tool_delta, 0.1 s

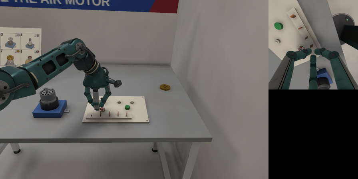R -127 413 596, -1 100 0, -82 -1 -57, 10, tips 0 -14 153, 11 6 152, -11 7 152. Base. Camera 485, 2 49 87, 100 -4 0

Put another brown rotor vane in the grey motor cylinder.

R505494512500500504502t500500500i501501501m499501501 B500500500
